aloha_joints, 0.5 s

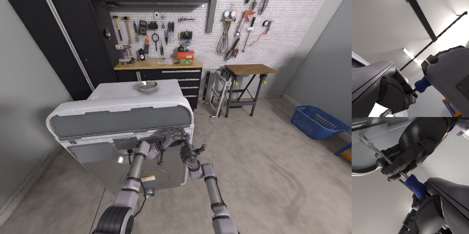R joints 31 -6 55 161 -90 87, 564 -87 961, 4 -39 92, 0 92 39, 16, tips 9 8 124, 22 41 66, 5 38 65, -11 34 58, -27 36 53. L joints 47 -5 46 122 -77 -95, 638 -58 906, 18 -98 -3, -1 3 -100, 0, tips 13 -43 123, 20 -47 125, 5 -48 124, -11 -45 121, -29 -54 109. Torso joints 262. Base. Head 0 40. Camera 242 0 1385, 76 0 -65, 0 -100 0
[0.819, -0.083, 0.810, 2.133, -1.344, -1.656, 0.00, 0.013, -0.043, 0.123, 0.020, -0.047, 0.125, 0.005, -0.048, 0.124, -0.011, -0.045, 0.121, -0.029, -0.054, 0.109, 0.544, -0.101, 0.967, 2.811, -1.578, 1.524, 0.17, 0.009, 0.008, 0.124, 0.022, 0.041, 0.066, 0.005, 0.038, 0.065, -0.011, 0.034, 0.058, -0.027, 0.036, 0.053, 0.262, 0.000, 0.000, 0.000, 0.001, 0.698]

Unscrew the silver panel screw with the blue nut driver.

[0.836, -0.072, 0.784, 2.142, -1.356, -1.664, 0.00, 0.022, -0.083, 0.098, 0.018, -0.020, 0.108, 0.005, -0.039, 0.119, -0.011, -0.042, 0.120, -0.030, -0.053, 0.108, 0.679, -0.099, 0.741, 2.852, -1.790, 1.387, 0.20, 0.009, 0.008, 0.124, 0.021, 0.043, 0.060, 0.005, 0.041, 0.060, -0.012, 0.042, 0.063, -0.028, 0.039, 0.055, 0.263, 0.000, 0.000, 0.000, 0.001, 0.699]
